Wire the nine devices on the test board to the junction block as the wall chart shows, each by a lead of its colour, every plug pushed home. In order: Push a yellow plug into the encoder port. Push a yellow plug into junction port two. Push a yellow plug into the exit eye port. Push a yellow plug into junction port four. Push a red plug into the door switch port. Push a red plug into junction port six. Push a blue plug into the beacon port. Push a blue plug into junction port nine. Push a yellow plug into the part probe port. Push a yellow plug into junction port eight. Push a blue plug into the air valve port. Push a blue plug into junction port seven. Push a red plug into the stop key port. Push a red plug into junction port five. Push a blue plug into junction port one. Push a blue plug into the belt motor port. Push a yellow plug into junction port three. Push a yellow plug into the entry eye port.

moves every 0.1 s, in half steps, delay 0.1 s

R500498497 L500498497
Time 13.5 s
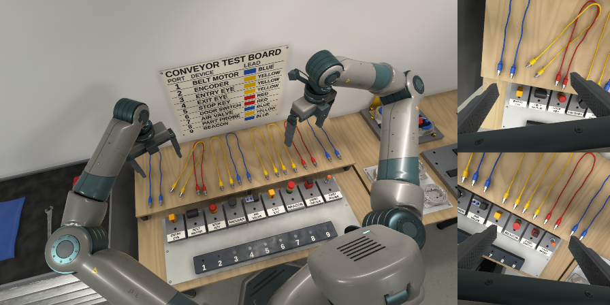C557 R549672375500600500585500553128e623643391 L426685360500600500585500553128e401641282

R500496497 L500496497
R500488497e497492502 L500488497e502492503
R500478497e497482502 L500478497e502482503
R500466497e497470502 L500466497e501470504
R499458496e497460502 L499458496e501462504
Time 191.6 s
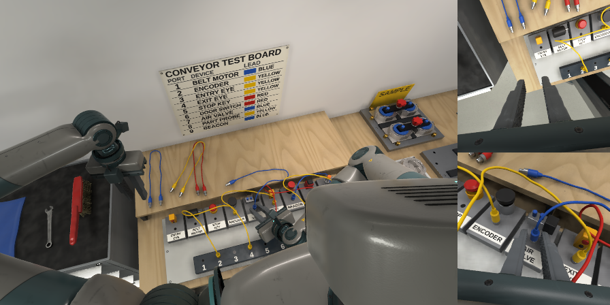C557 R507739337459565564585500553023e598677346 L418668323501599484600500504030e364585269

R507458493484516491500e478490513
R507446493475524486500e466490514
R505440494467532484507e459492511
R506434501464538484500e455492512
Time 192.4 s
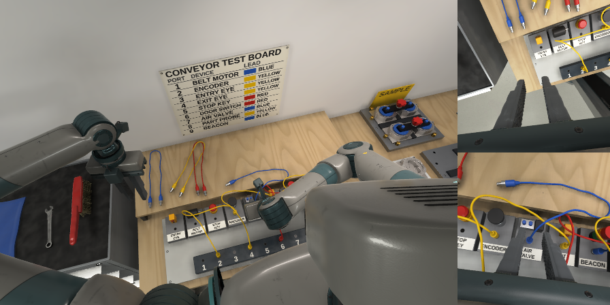C557 R508721338490588546598501520030e588674349 L418668323501599484600500504030e364585269

R493442532463550496500e466426553
R490454534463550499500e481424550
R485468535463550504500e496426547
R483484539463552506500e509432540
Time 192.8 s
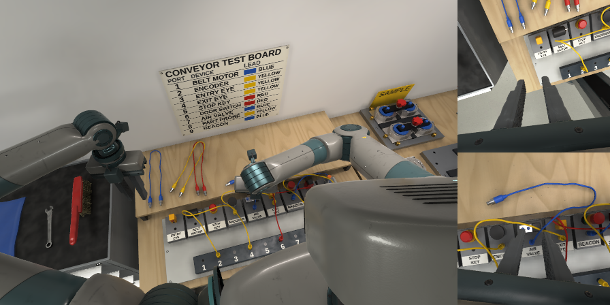C557 R506711345504597523599500486030e581659360 L418668323501599484600500504030e364585269

R481496540465552510500e517438535
R477506540465552512500e522458521
R474514540467552516500e525488504
R473522541468552517500
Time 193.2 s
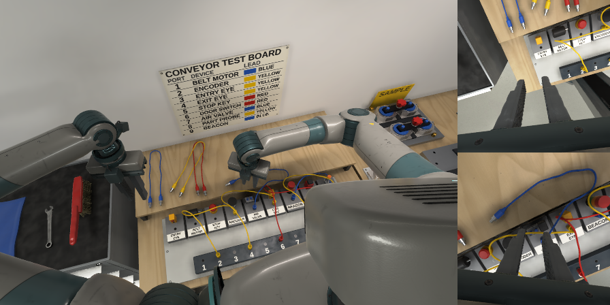C557 R502711353502600501590499455030e584651364 L418668323501599484600500504030e364585269

R473526541470552521500
R471528539474552523500
R470528538477552523500e528552471
R471526535478550525500e528556466
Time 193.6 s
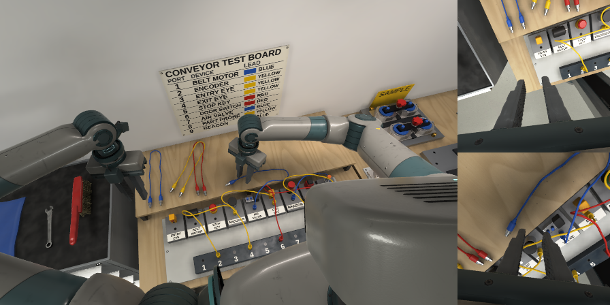C557 R496716360487598485571499430030e589658361 L418668323501599484600500504030e364585269

R472524534481548525500
R476520529486544522500
R482516523491534519500
R491508511496520512500
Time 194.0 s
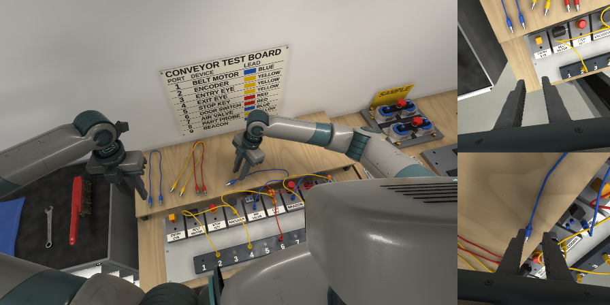C557 R491720365470593481550499413030e594666355 L418668323501599484600500504030e364585269

hold
R500498500
hold
R502498499500500500500
R499500496498500501500
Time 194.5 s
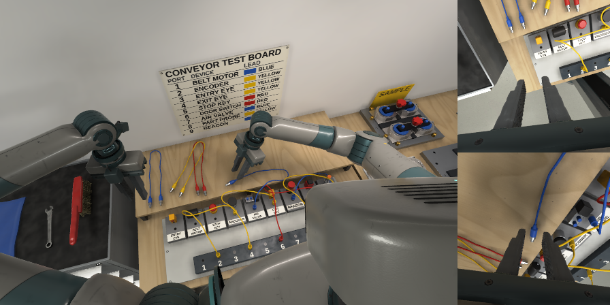C557 R491721366467593482547500412030e595667354 L418668323501599484600500504030e364585269

R491506491497502507500
R482514485494502512500
R476522483493500515500
R473530482493500515500
